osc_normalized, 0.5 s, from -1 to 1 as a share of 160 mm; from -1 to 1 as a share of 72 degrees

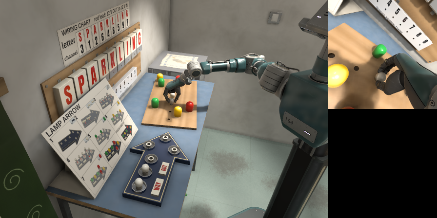R 282 -614 45, 1 0 -100, 81 -58 1, 19, tips 15 30 124, 24 63 125, 6 64 126, -10 40 59, -21 40 54. Base. Camera 840 417 758, -37 -75 -55, -90 43 3

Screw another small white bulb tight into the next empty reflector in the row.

[0.198, 0.257, 0.247, 0.000, -0.003, 0.108, 0.92, 0.000, 0.000, 0.000, 0.000, 0.000, 0.000, 0.000, 0.000, 0.000, 0.000, 0.006, -0.011, -0.002, 0.005, -0.013, 0.000, 0.000, 0.000]
